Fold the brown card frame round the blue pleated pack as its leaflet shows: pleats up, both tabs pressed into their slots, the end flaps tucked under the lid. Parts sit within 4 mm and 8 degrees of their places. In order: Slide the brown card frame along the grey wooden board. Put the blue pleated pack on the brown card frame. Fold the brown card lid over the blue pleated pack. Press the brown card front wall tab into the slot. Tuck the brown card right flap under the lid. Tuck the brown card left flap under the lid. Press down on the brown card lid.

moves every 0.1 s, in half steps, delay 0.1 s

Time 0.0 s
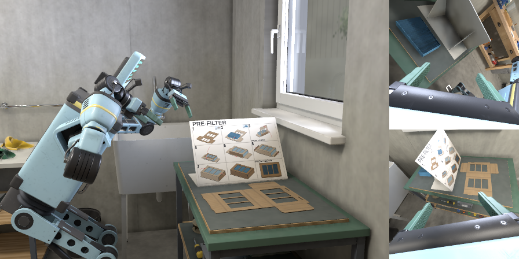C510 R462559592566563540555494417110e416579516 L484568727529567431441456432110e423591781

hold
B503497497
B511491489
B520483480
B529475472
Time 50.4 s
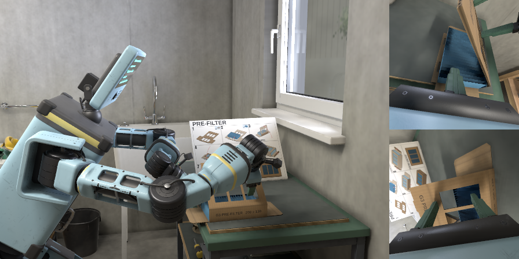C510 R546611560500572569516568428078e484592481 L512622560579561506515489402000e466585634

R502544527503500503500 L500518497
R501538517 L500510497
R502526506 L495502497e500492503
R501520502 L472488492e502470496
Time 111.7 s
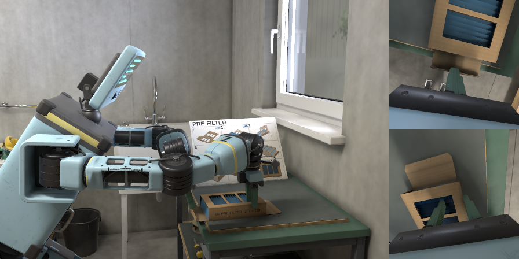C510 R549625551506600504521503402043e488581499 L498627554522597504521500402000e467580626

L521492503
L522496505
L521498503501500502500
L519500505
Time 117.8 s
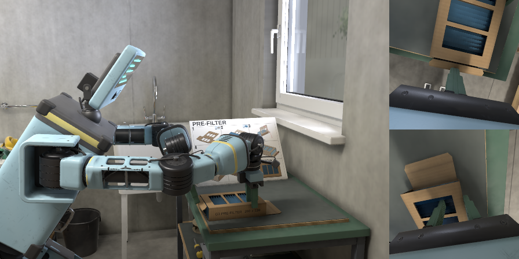C510 R549625551506600504521503402043e488581500 L502624554529595506521500402000e467577626

L507512502498500507500
L510512502500500506500
hold
hold
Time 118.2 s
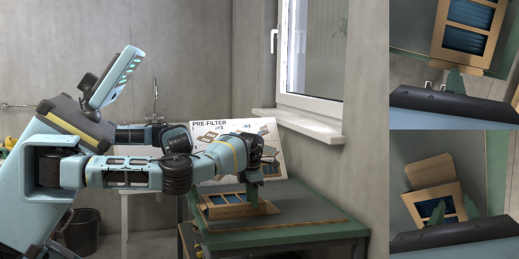C510 R549625551506600504521503402043e488581500 L502624554526596505521500402000e467578626

L507514502
L507514502500500503500
L507514502496500511500
L510514502495500519500
L513514502497500515500
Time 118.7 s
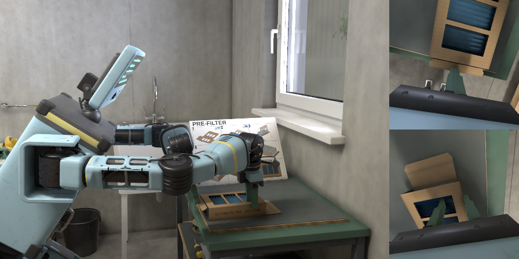C510 R549625551506600504521503402043e488581500 L502624554521598504521499402000e467578626

L514516504499500508500
L517516504500498506500
L519516505500498506500
L522516505500500506500
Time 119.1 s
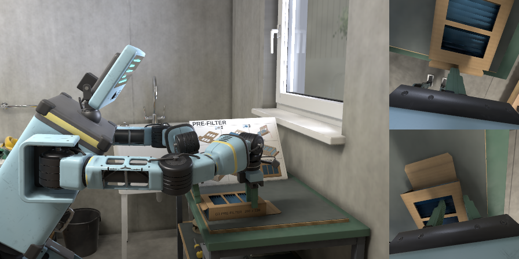C510 R549625551506600504521503402043e488581500 L503624555515599503521500402000e467578624

L522518505498500504500
L517518504
hold
hold
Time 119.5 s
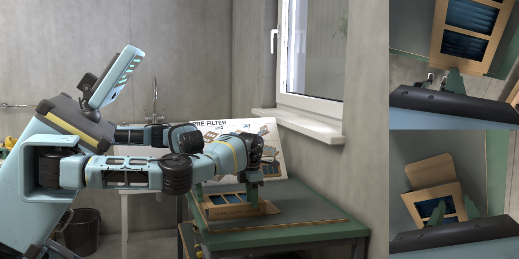C510 R549625551506600504521503402043e488581500 L504623555512599502521500402000e467578624

hold
L511508504500498494500
L506498500502498490500
L487494498500500500500
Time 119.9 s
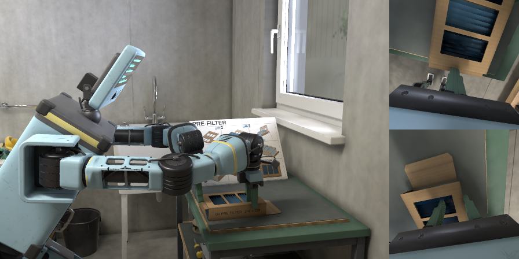C510 R549625551506600504521503402043e488581499 L505623555515599503522500402000e467578624

L471494493497502515500
L476508494495500522500
L492522496495500522500
L510522502496500514500
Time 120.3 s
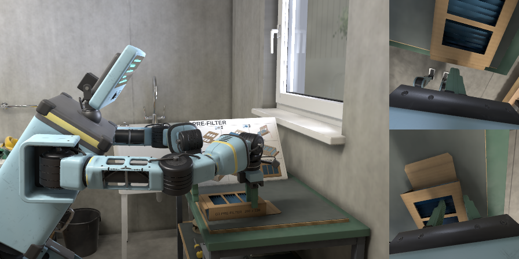C510 R549625551506600504521503402043e488581499 L500624554502600500522500402000e467580624

L524512506
L526506507
L525504505
L529504507
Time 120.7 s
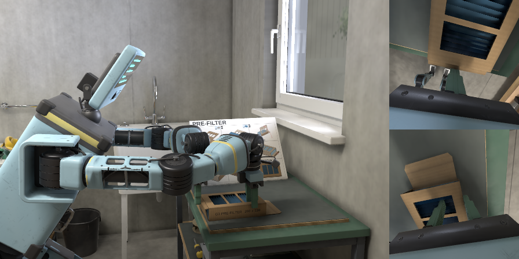C510 R549625551506600504521503402043e488581500 L502625554499600500521500402000e467580622

L532504507
hold
hold
hold
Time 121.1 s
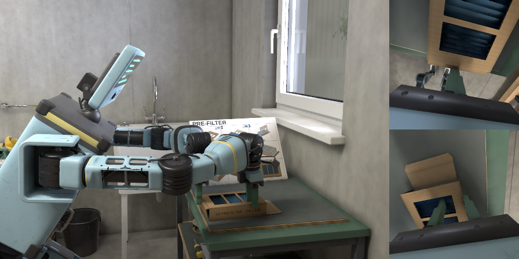C510 R549625552507600504522503402042e488581500 L502625554497600499521500402000e467580622

R494544500
R494548502491498505490
R493550504 L529504507
R491552505 L534504506
R490552506 L535504504
R488552505 L525506502
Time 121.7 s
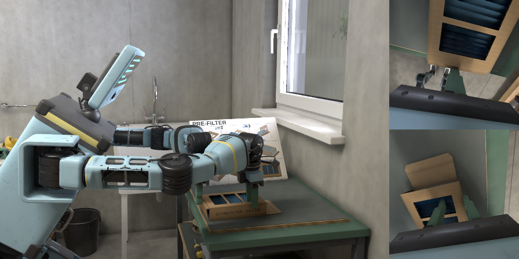C510 R549625552507600504522503402042e488581500 L505625555498600500521500402000e467580621

hold
hold
hold
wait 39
R490550506493496504510
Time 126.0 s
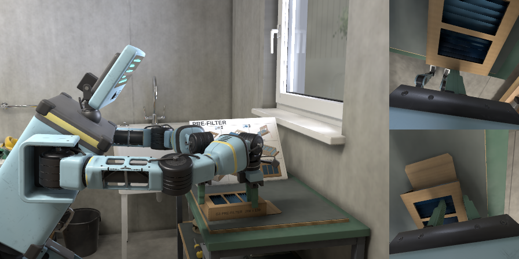C510 R549625552507600504521502402041e488581500 L505625554498600500521500402000e467580621

R493540504493496504506 L511506504
R497528505494496505504 L501502502
R498510507 L486490499
R498490501e502484512 L471474493499504496500
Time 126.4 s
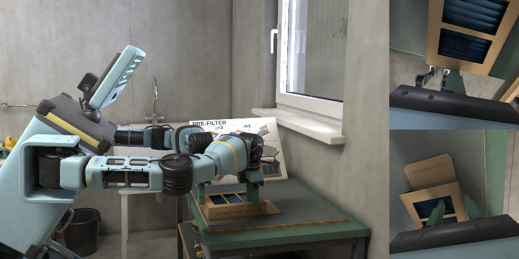C510 R549625551507600503522502402051e488581500 L505625554499600500522500402000e467580622

R495472491496502501500e500474494 L473458489499514490500
R489456475498508501488e502476477 L480448483501524486516
R481464456498520504500 L476460465500528484500
R475476443500530506478 L469480448500528484528
